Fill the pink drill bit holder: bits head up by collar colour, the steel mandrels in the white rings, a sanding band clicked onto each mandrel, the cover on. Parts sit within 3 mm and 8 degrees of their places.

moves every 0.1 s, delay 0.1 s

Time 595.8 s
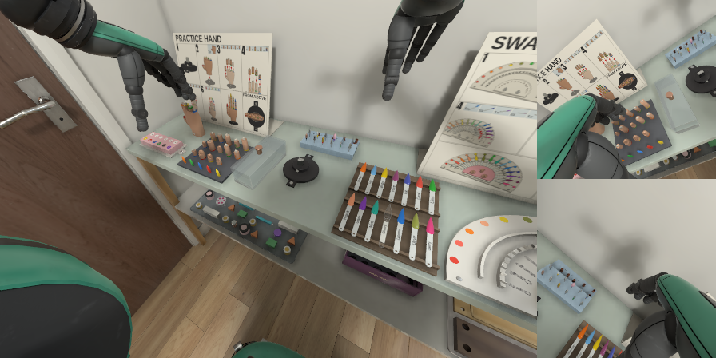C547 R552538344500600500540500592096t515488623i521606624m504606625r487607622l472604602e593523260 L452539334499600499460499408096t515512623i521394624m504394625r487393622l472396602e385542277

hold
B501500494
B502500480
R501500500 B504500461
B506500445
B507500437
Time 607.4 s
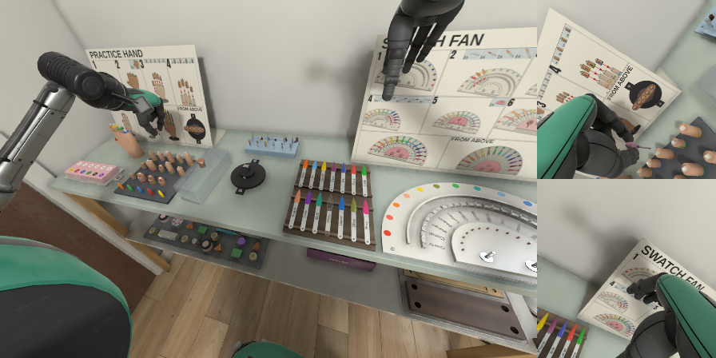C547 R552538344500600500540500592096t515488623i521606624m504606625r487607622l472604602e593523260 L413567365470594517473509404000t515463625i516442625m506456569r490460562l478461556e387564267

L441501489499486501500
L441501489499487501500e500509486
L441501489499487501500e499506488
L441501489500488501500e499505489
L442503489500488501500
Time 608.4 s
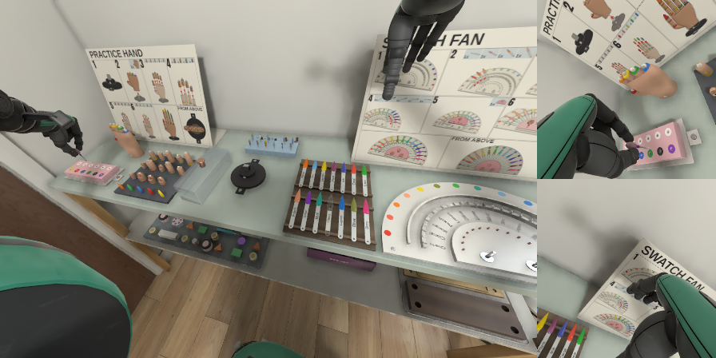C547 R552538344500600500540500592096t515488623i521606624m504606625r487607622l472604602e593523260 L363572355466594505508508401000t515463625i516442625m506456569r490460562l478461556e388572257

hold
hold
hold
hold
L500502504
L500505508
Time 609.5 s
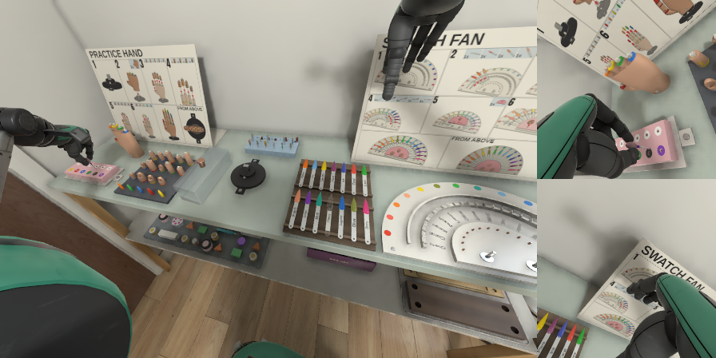C547 R552538344500600500540500592096t515488623i521606624m504606625r487607622l472604602e593523260 L362583358465594504508507401000t515463625i516442625m506456569r490460562l478461556e390574256

hold
hold
L500500499
hold
L500501499
L501502499
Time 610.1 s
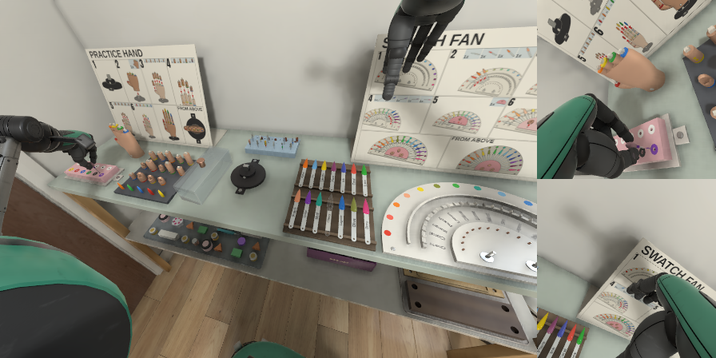C547 R552538344500600500540500592096t515488623i521606624m504606625r487607622l472604602e593523260 L362585358465594504508508401000t515463625i516442625m506456569r490460562l478461556e390575256

L501503499
L500503499
L500503499
L500503499
L500503500
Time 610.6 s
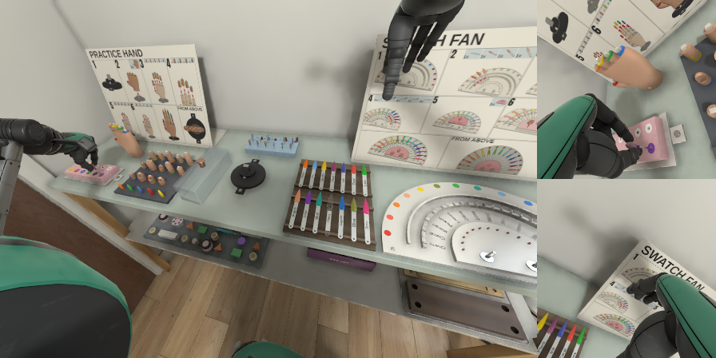C547 R552538344500600500540500592096t515488623i521606624m504606625r487607622l472604602e593523260 L363586357465594505508508401000t515463625i516442625m506456569r490460562l478461556e390576255

L500504500
L500505500
L500506500
L500506500
L500505499
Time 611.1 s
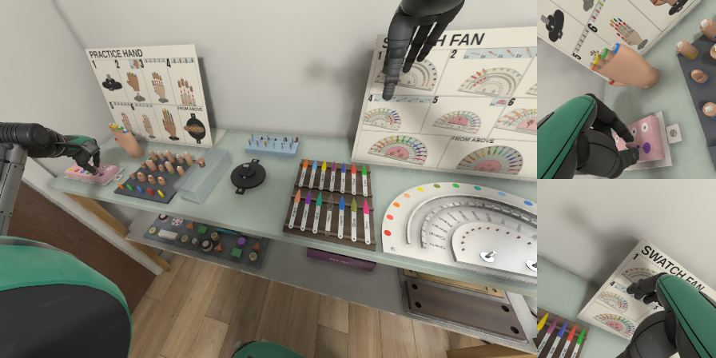C547 R552538344500600500540500592096t515488623i521606624m504606625r487607622l472604602e593523260 L363589357465594504508508401000t515463625i516442625m506456569r490460562l478461556e391577254

L500503499
hold
hold
Lt500498499i500502499r500499499
Lt500499500i500501500r500500499
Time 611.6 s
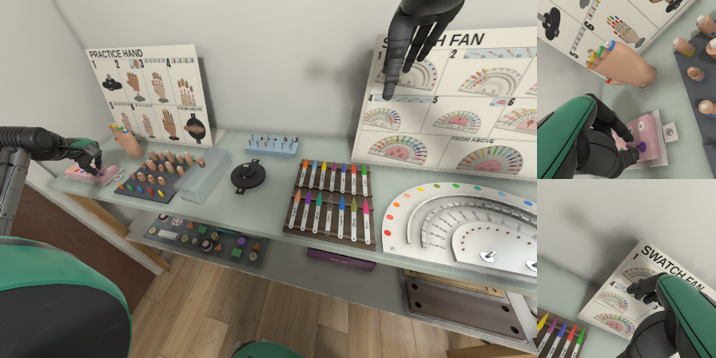C547 R552538344500600500540500592096t515488623i521606624m504606625r487607622l472604602e593523260 L363590357465594505508508401000t515463624i516442625m506456569r490460562l478461556e391577254

Lt500501500i500499500r500501500
Lt500501500i500498500r500500501
Lt500502500i500498500
L500500500t500503500i499497500
Lt500505500i499497500m500500501l500500501
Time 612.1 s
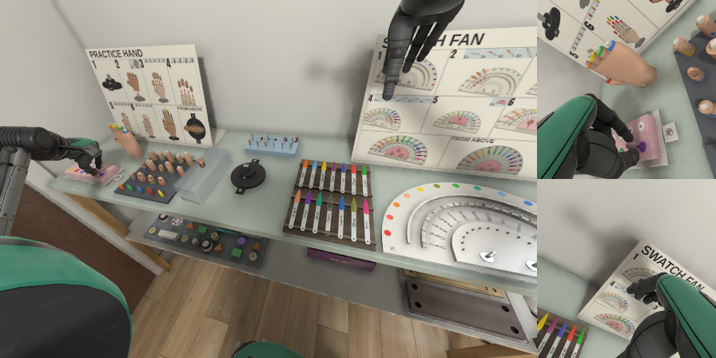C547 R552538344500600500540500592096t515488623i521606624m504606625r487607622l472604602e593523260 L363590357465594505508508401003t515466625i516440625m506456569r490460563l478461556e391577254

Lm500500502r500500502l500500502
Lt500502500i500499500m500501503
Lm500500502r500500502l501500502
L500498500t500498500m500500503r500500502l501500502
L500491500t500495499i500503499m500500501r500500501l501500501
L501481500500501500500t500499500i500501500m500500502r500500501l500500501
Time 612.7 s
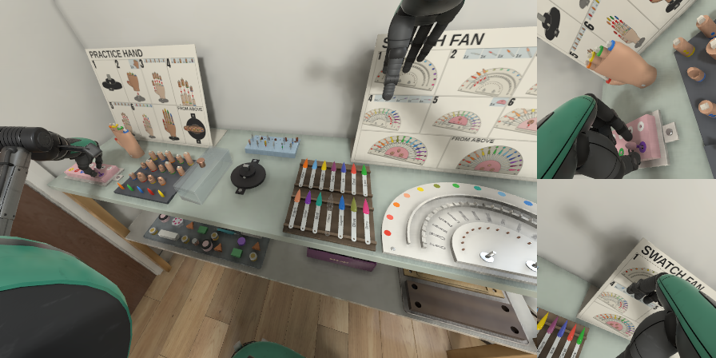C547 R552538344500600500540500592096t515488623i521606624m504606625r487607622l472604602e593523260 L363590357465594504508508401006t515468625i516438625m506457573r490460565l479461559e391577254

L505467500500504500500
L511457501500507499500
L524455503500509498500e492481513
L536462505499511498500
L547475507498512499500
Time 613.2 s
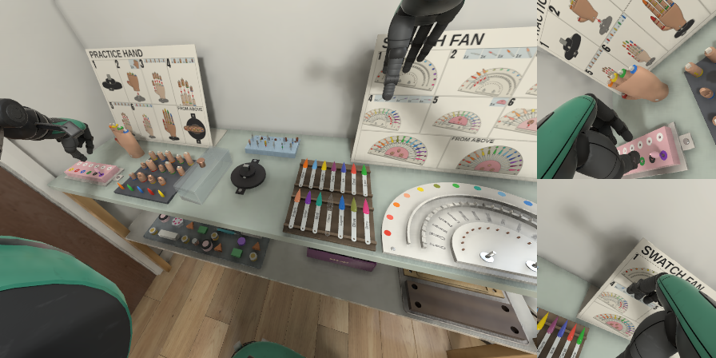C547 R552538344500600500540500592096t515488623i521606624m504606625r487607622l472604602e593523260 L369573358467594508498508400005t515468624i516439625m506457574r490460566l478461560e388570259

L553486508499512498500
L556494508499513498500
L556497508499513497500
L556499508499514498500
L556500509499514497500
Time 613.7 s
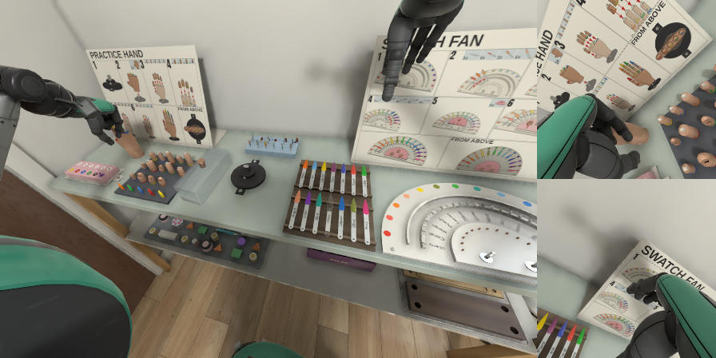C547 R552538344500600500540500592096t515488623i521606624m504606625r487607622l472604602e593523260 L396567363472595512476506403005t515468625i516439625m506457575r490460566l478461560e387566265

L557500508499515497500e497484513
L557499508499515497500
L557499508499515497500
L556498509500515497500
L556499509500515497500
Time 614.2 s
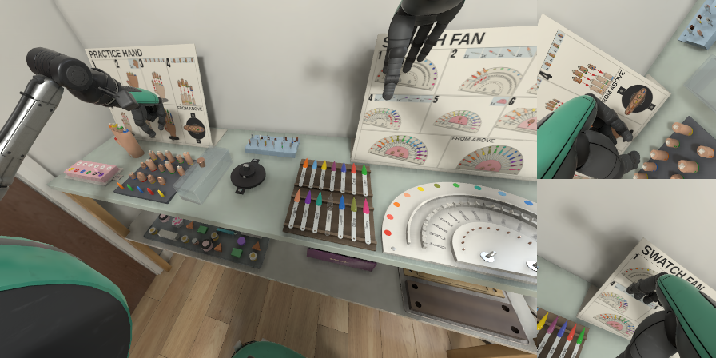C547 R552537344500600500540500592096t515488623i521606624m504606625r487607622l472604602e593523260 L424567367479596516453504412005t515468625i516439625m506457575r490460566l478461560e386555273

L557499509500515497500
L557499509499515497500
L556498509499515497500e510415518
L555498509500514497500e522418519
L558499509500514496500e531440524
